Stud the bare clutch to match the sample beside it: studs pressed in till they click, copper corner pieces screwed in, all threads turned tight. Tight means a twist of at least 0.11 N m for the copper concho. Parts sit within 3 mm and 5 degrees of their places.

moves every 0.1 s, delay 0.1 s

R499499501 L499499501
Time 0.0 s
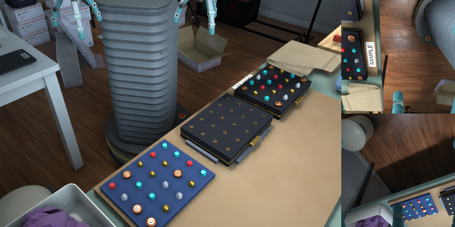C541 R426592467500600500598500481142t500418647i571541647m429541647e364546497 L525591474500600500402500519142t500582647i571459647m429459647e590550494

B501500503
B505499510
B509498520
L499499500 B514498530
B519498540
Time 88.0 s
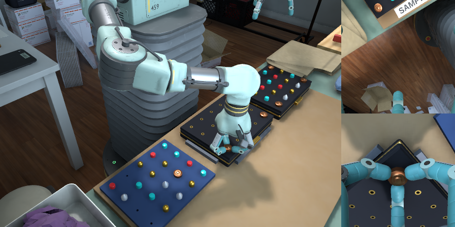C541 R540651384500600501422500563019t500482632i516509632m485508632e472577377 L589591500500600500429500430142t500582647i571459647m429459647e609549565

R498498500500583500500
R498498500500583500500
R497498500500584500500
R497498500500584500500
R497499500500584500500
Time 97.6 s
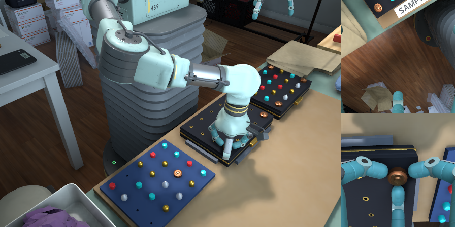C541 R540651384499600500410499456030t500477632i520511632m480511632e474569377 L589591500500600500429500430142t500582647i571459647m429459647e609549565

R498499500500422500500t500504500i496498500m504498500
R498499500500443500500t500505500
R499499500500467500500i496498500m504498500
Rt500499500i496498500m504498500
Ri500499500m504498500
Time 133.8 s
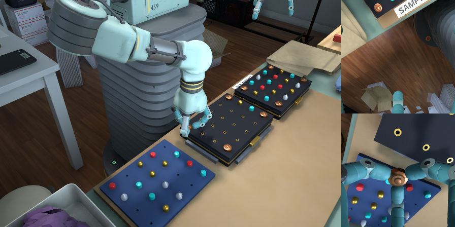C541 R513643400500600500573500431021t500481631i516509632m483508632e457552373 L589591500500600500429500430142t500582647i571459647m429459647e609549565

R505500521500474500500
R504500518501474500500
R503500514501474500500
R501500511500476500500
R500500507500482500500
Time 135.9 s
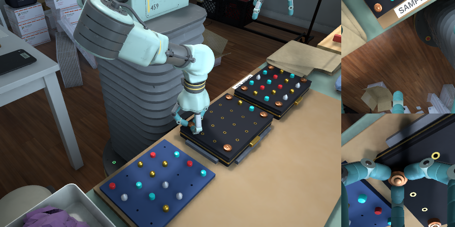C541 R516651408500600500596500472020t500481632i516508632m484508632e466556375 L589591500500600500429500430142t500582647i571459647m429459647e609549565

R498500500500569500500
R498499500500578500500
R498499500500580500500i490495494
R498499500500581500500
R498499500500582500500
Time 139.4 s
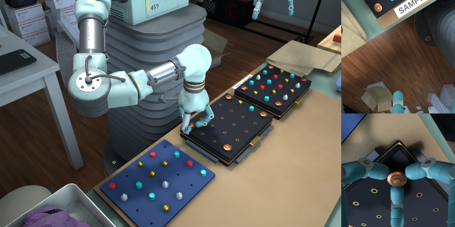C541 R516651409500600500524500597026t500478632i518509632m481509632e452593378 L589591500500600500429500430142t500582647i571459647m429459647e609549565

R499499500500419500500t500499500
R499498500500419500500i501501500m499502500
R499498500500419500500i501502500
R499498500501419500500
R499499500501418500500m499501500
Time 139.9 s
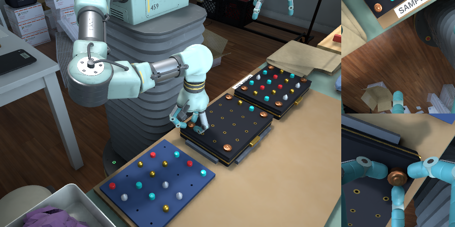C541 R516651409500600500425500566029t500477632i520511632m480511632e455583375 L589591500500600500429500430142t500582647i571459647m429459647e609549565

R499499500500418500500t500500501
R499499500500418500500
R499499501500418500500
R499499501500419500500
R499499500500420500500
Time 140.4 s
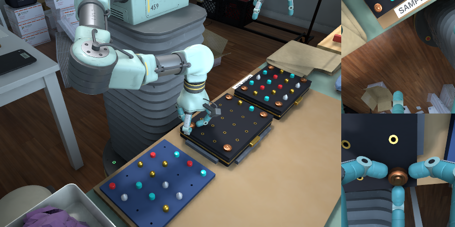C541 R516651409500600500407500463030t500477633i520512632m480512632e458573374 L589591500500600500429500430142t500582647i571459647m429459647e609549565

R499498500500421500500
R499498500500420500500
R499499500500420500500
R499499500500419500500
R499499500500421500500t500504500i497498500m503498500
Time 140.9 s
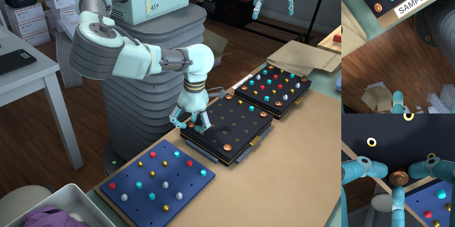C541 R516651408500600499489499401030t500477633i520512632m480512632e462564374 L589591500500600500429500430142t500582647i571459647m429459647e609549565

R498499500500440500500t500505500i496498500m504498500
Rt500505500i496498500m504498500
Rt500504500i496498500m504497500
R499499500t500499500i501500500m504497500
Rt500500499i498498499m502499499
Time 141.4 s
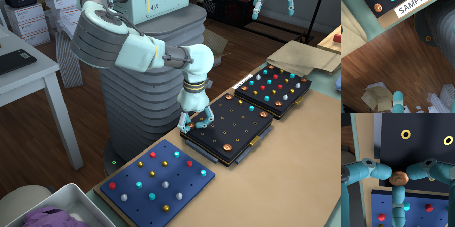C541 R516651408500600499540499408022t500482633i517510633m484509633e463560374 L589591500500600500429500430142t500582647i571459647m429459647e609549565

Rt500504497i494496496m506497496
Rt500506496i491494494m508496494
R499499501500502500500
R499499501500522500500
R499498501500546500500m507497496
R499498501500567500500
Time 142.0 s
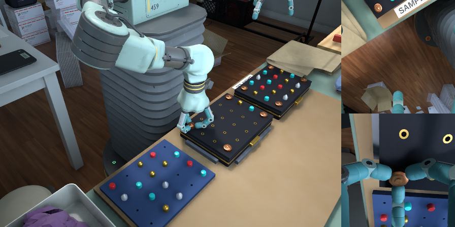C541 R516651408500600500523500403020t500482632i516509632m485509632e463561374 L589591500500600500429500430142t500582647i571459647m429459647e609549565

R499498501500578500500t500505497i491495495m508495495
R499498500500582500500i492496495m507495495
R499498500500583500500t500506496i491495494m508494494
R499498500500583500500t500507496i489494493m509494493
R499498500500583500500
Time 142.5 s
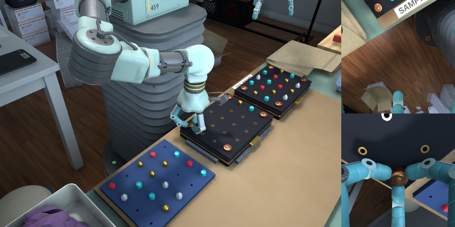C541 R516651408499600500426500433020t500482632i516509632m485509632e459571374 L589591500500600500429500430142t500582647i571459647m429459647e609549565

R499498500500583500500
R499499500499583500500
R498499500499583500500
R498499501499583500500
R498498501500584500500
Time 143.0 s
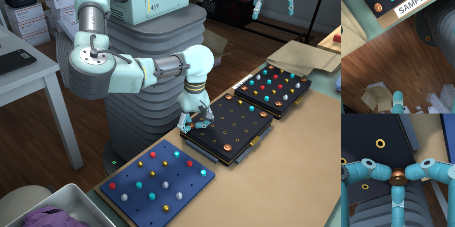C541 R516651408500600500407500537019t500482632i516509632m485509632e455581375 L589591500500600500429500430142t500582647i571459647m429459647e609549565

R498498501500584500500
R498498500500584500500
R498498500500583500500
R498498500500583500500
R498498501500583500500
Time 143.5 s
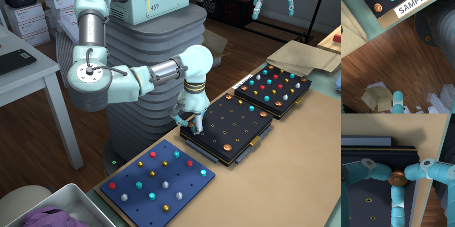C541 R516651408500600500494500600019t500482632i516509632m485508632e453591377 L589591500500600500429500430142t500582647i571459647m429459647e609549565

R498498501500583500500
R498498501500583500500
R498498501500583500500
R498498501500580500500
R498498501500561500500
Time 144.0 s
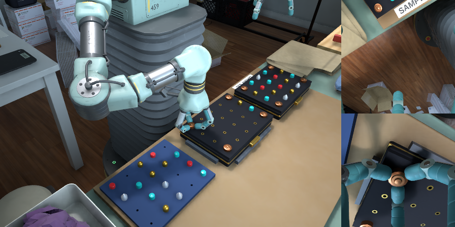C541 R516651408500600500587500549019t500482632i515509632m484509632e451601382 L589591500500600500429500430142t500582647i571459647m429459647e609549565

hold
R499498501500516500500
hold
hold
hold
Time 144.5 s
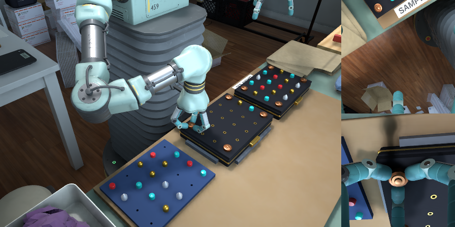C541 R516651408500600500598500519019t500482632i515509632m484509632e451604383 L589591500500600500429500430142t500582647i571459647m429459647e609549565

R498498501500497500500t500505497i492495495m508495495
R498498501500492500500t500502499i497498498m503498498e501492496
R499498501500473500500t500499500i501500500m500501500e502482491
R499498501500453500500t500498500i502501500m499501500e503471486
R499498501500435499500t500497500i503501500m498502500
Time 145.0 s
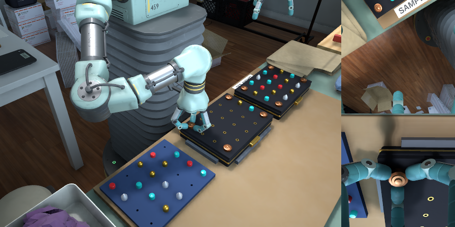C541 R516651408500600500591500540023t500481632i516510632m482509632e452600381 L589591500500600500429500430142t500582647i571459647m429459647e609549565

R499499500500425499500t500497500i503502500m498502500
R499499500500420500500t500497500i502501500
R499499500500419500500
R499499500500418500500i501500500
R499499500500418500500
